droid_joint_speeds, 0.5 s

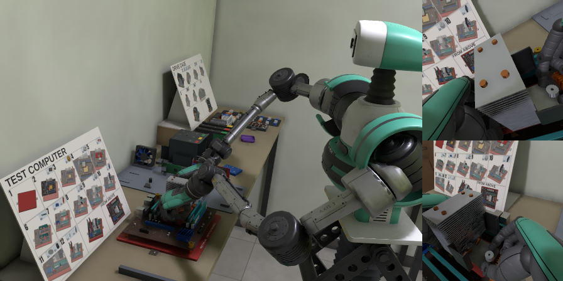R joints 96 63 -134 101 59 4 76, 490 -197 878, 0 65 -76, 100 3 2, 11, tips 15 28 124, 15 65 125, 6 44 74, -10 40 66, -21 40 59. L joints 50 9 -69 83 16 -68 65, 517 -95 863, 1 -14 -99, -99 10 -3, 2, tips 19 -34 106, 18 -60 108, 7 -43 70, -10 -40 62, -21 -39 56. Torso joints 320. Base. Camera 435 1057 1565, -1 -94 -35, -99 -3 10

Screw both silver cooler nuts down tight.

[0.00, 0.01, 0.01, 0.01, 0.00, 0.00, -0.01, 0.88, 0.000, 0.000, 0.000, 0.000, 0.000, 0.000, 0.000, 0.000, 0.000, 0.000, 0.000, 0.000, 0.000, 0.000, 0.000, 0.20, 0.15, -0.05, -0.21, 1.14, 0.56, -1.56, 1.00, 0.000, 0.000, 0.000, 0.000, 0.000, 0.000, 0.000, 0.000, -0.007, 0.000, -0.002, -0.007, -0.001, -0.002, -0.007, 0.000, 0.000, 0.000, 0.000]
